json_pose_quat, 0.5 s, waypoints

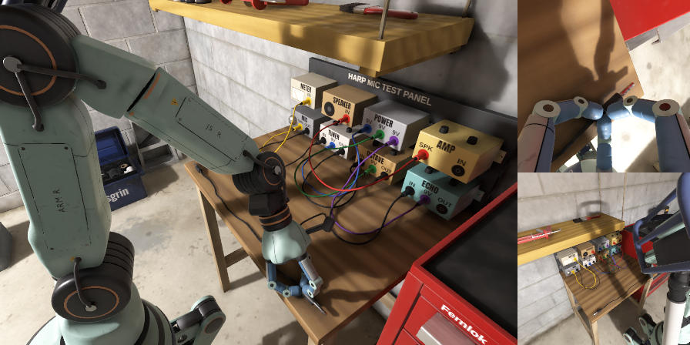R 308 -202 12, 4 -51 -86, -83 -50 26, 7, tips 0 -10 132, 12 7 130, -9 6 133. Base. Camera 96 -428 535, 40 70 -60, 84 -53 -6
{"arm": {"position": [0.308, -0.202, 0.012], "rotation": [0.227, 0.854, -0.447, 0.139], "gripper": 0.007, "thumb": [0.000, -0.010, 0.132], "index": [0.012, 0.007, 0.130], "middle": [-0.009, 0.006, 0.133]}, "base": [0.000, 0.000, 0.000]}

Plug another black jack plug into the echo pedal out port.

{"arm": {"position": [0.354, -0.208, 0.052], "rotation": [0.166, 0.916, -0.336, 0.146], "gripper": 0.000, "thumb": [0.000, -0.007, 0.130], "index": [0.009, 0.005, 0.129], "middle": [-0.002, 0.001, 0.128]}}
